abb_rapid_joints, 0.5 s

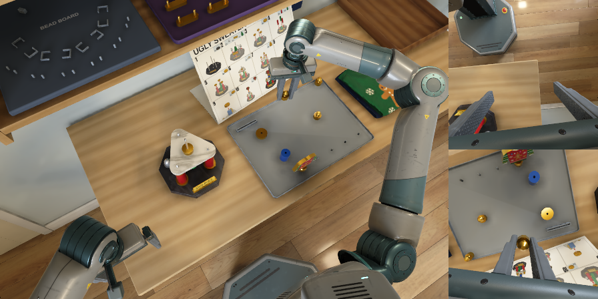R joints 123 47 -108 89 -68 98 -113, 613 -346 160, -1 -1 -100, 46 89 -1, 27. L joints 151 54 -116 119 -48 98 -120, 405 297 241, 0 0 -100, 0 100 0, 128. Torso joints 485. Base. Camera 204 151 1054, 36 -22 -91, -55 -84 -1
T_ROB_R: MoveAbsJ [123.2,47.5,-107.8,89.3,-68.2,98.1,-113.0], vmax, fine, tool0;
T_ROB_R: g_MoveTo 26.6;
T_ROB_L: MoveAbsJ [151.5,54.3,-115.6,119.2,-48.3,97.6,-120.3], vmax, fine, tool0;
T_ROB_L: g_MoveTo 128.0;
Set_torso [485.4];
Set_base [0.0,0.0,0.0];

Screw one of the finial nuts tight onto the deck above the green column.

T_ROB_R: MoveAbsJ [120.0,32.4,-104.0,84.7,-65.4,95.4,-116.2], vmax, fine, tool0;
T_ROB_R: g_MoveTo 0.0;
T_ROB_L: MoveAbsJ [151.5,54.4,-115.6,119.3,-48.3,97.5,-120.2], vmax, fine, tool0;
Set_torso [486.3];
Set_base [-0.1,-0.2,0.0];
